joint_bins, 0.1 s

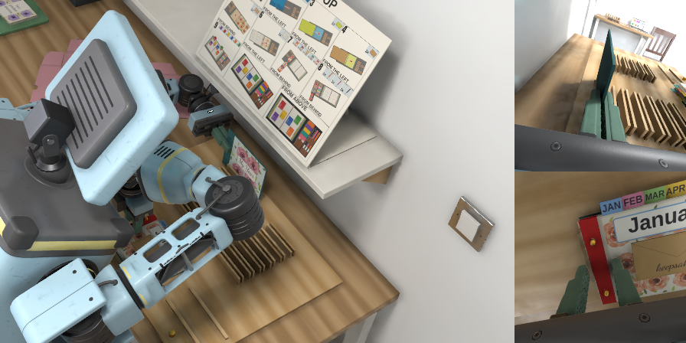R joints 138 1 -104 115 -80 71 110, 327 57 55, 0 0 -100, 0 -100 0, 30. L joints 94 30 -58 48 142 -77 94, 653 146 75, -1 -98 -17, -100 -1 9, 2. Torso joints 338. Base. Camera -156 -919 1380, 45 53 -72, 82 -56 10

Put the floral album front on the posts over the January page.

130 134 132 131 129 128 125 55 128 128 128 128 128 128 128 1 128 128 128 128
